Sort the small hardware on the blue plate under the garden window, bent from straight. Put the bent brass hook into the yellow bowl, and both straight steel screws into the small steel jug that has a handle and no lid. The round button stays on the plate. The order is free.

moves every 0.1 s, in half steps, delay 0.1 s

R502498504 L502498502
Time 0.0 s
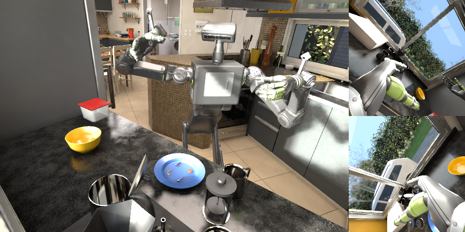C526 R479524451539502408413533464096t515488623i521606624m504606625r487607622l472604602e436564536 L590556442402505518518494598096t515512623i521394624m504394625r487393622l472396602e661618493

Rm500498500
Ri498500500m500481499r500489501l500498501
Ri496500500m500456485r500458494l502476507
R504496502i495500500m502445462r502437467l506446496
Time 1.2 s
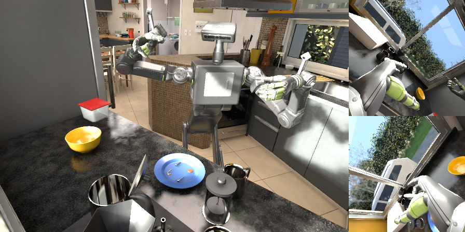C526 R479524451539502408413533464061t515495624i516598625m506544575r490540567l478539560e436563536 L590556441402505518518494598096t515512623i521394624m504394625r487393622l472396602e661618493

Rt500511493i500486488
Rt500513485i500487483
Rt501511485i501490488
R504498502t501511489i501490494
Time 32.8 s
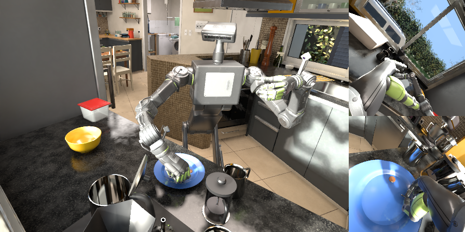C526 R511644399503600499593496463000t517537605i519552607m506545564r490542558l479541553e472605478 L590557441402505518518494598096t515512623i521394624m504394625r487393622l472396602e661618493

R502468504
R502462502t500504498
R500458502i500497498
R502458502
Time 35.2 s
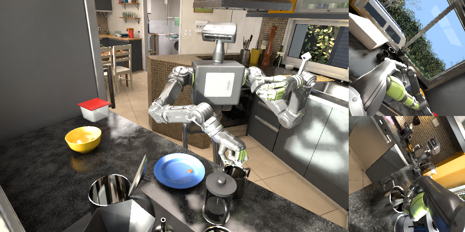C526 R561618390511594467591477466000t518538606i519552607m506545564r490542558l478541552e489602468 L590557442402505518518494598096t515512623i521394624m504394625r487393622l472396602e661618493

R504512502
hold
hold
hold
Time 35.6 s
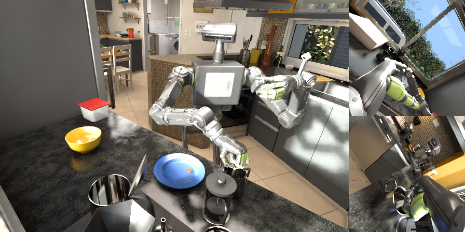C526 R562621390511593466591477467000t518538606i519552607m506545564r490542558l478541552e490604469 L590556442402505518518494598096t515512623i521394624m504394625r487393622l472396602e661618493

hold
hold
R498498502
hold
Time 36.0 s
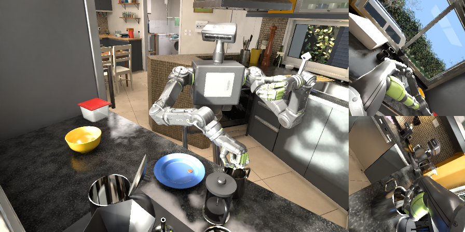C526 R562621390511593466591477467000t518538606i519552607m506545564r490542558l478541552e490604469 L590557442402505518518494598096t515512623i521394624m504394625r487393622l472396602e661618493

hold
hold
Rt500502499i500498499
Rt499500500i500499500
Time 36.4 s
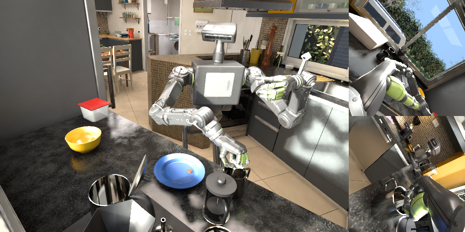C526 R562621390511593466591477467000t518538606i519552607m506545564r490542558l478541552e490604469 L590557442402505518518494598096t515512623i521394624m504394625r487393622l472396602e661618493

Rt500498500i500502500
Rt500495500i499505500
Rt501492502i499510500m500500502r500500502l500500502
Rt500496500m500498504r500500503l500500503
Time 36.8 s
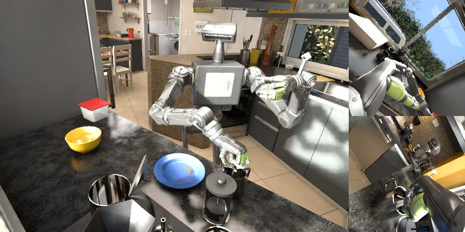C526 R562621390511593466591477467000t517535606i519555607m506545564r490542558l478541552e490604469 L590557442402505518518494598096t515512623i521394624m504394625r487393622l472396602e661618493

Rt500498500m500498505r500499504l501498505
Rm500500506r500500504
Rm500501506r500500502
Rr500500502l500500502
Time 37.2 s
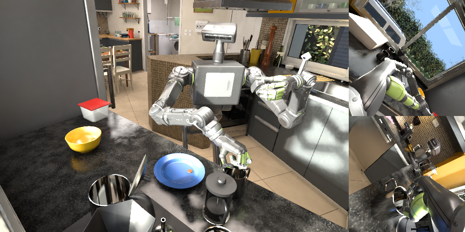C526 R562621390511593466591477467006t518532606i518562608m506543571r490542563l479539557e490604469 L590557442402505518518494598096t515512623i521394624m504394625r487393622l472396602e661618493

Rr500500502l500500502
hold
Rr500499501
R500488502t499489501i498512500r500499501
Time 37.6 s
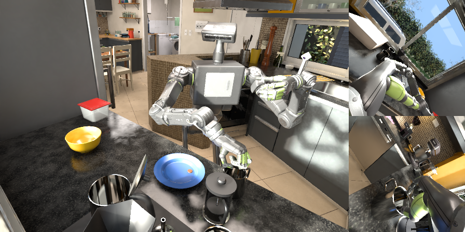C526 R562621390511593466591477467006t518531606i518562608m506544574r490542565l479539559e490604469 L590557442402505518518494598096t515512623i521394624m504394625r487393622l472396602e661618493

R500470502t497483507i497522510
R498442508t498482514i497523517r500499501
R494416520t500482515e490456490
R486408540t500487510
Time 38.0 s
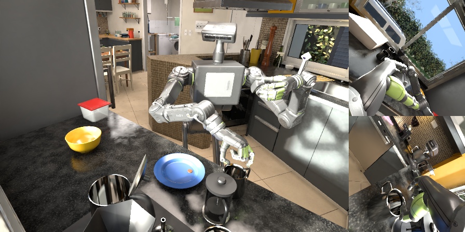C526 R561612391512593466591476467036t515514617i515586622m506544574r490540566l479539559e490601468 L590557441402505518518494598096t515512623i521394624m504394625r487393622l472396602e661618493

R478420564500502502500t501492505i500503502
R472436582
R470446590t500499500
R472458582t499500500
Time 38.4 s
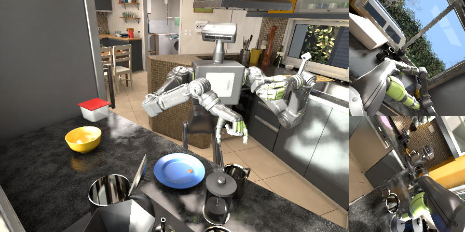C526 R557596405511593465591477466049t516503625i514591625m506544574r490540566l479539559e481595469 L590556442402505518518494598096t515512623i521394624m504394625r487393622l472396602e661618493

R480472562
R488484536t499500500
hold
R500498504
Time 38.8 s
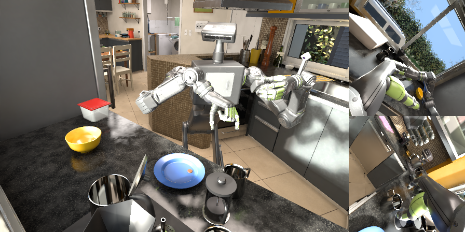C526 R553591416511593465591477466049t515503625i515591626m506544574r490540566l479539559e474593473 L590557442402505518518494598096t515512623i521394624m504394625r487393622l472396602e661618493

hold
hold
hold
hold
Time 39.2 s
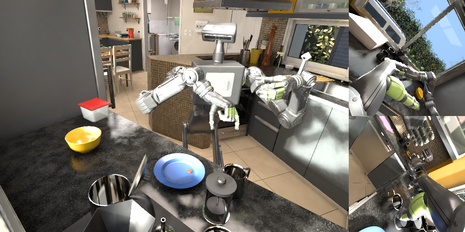C526 R553591416511593466591477466049t515503625i515591626m506544574r490540566l479539559e473593473 L590557441402505518518494598096t515512623i521394624m504394625r487393622l472396602e661618493

hold
hold
hold
hold
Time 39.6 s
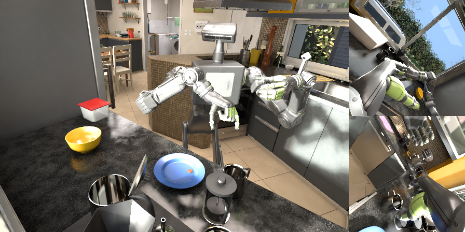C526 R553591416511593466591477466049t515503625i515591626m506544574r490540566l479539559e473593473 L590557442402505518518494598096t515512623i521394624m504394625r487393622l472396602e661618493

hold
hold
hold
hold
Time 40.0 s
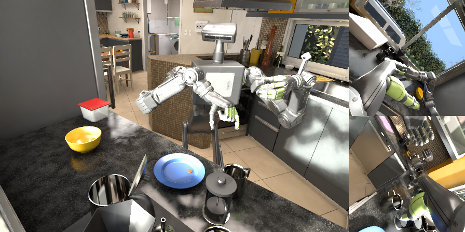C526 R553591416511593466591477466049t515503625i515591626m506544574r490540566l479539559e474593473 L590557442402505518518494598096t515512623i521394624m504394625r487393622l472396602e661618493

hold
hold
hold
hold
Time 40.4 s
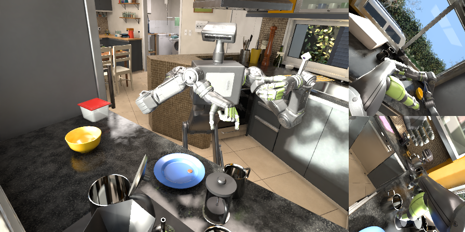C526 R553591416511593466591477466049t515503625i515591626m506544574r490540566l479539559e474593473 L590557442402505518518494598096t515512623i521394624m504394625r487393622l472396602e661618493

done
